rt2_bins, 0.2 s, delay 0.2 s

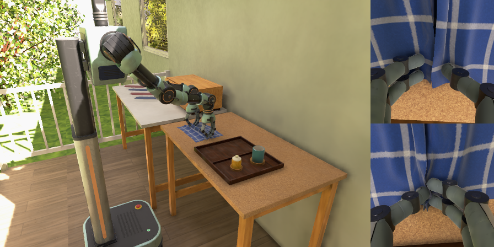R 590 -100 17, 5 0 -100, 100 0 5, 0, tips 0 -12 145, 12 2 146, -12 2 146. L 582 103 17, 0 -1 -100, -100 0 0, 21, tips 0 20 146, 12 -18 146, -12 -18 146. Base. Camera -135 -1265 677, 40 83 -39, 90 -44 -2

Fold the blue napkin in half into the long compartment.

0 128 128 128 128 128 128 254 128 128 128 128 128 128 128 128 128 126 128 128 128 128 128 239 128 126 127 128 131 127 128 131 127 128 128 128
